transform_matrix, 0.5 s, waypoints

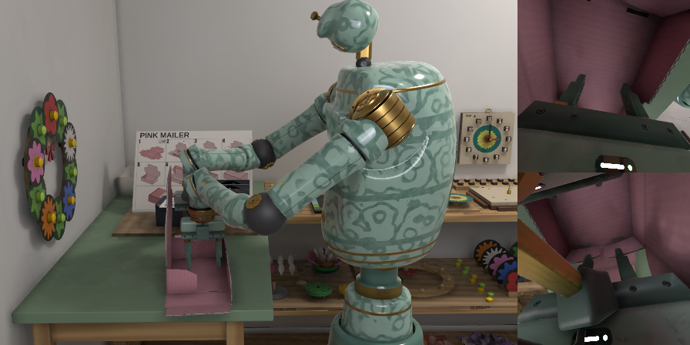R 491 -94 74, 1 1 -100, 99 10 1, 40. L 459 16 33, 0 0 -100, -100 -8 0, 64. Base. Camera 315 1429 600, 0 -97 -22, -100 0 -1
right matrix: -0.102 0.995 0.011 0.491 0.995 0.102 0.012 -0.094 0.011 0.013 -1.000 0.074; gripper: 0.040
left matrix: 0.083 -0.997 -0.004 0.459 -0.997 -0.083 0.001 0.016 -0.001 0.004 -1.000 0.033; gripper: 0.064
base: 0.000 0.000 0.000

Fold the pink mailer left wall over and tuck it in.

right matrix: -0.107 0.994 -0.005 0.492 0.994 0.107 0.012 -0.094 0.012 -0.004 -1.000 0.063; gripper: 0.041
left matrix: 0.559 -0.829 -0.014 0.431 -0.829 -0.559 0.001 0.088 -0.009 0.011 -1.000 0.100; gripper: 0.070
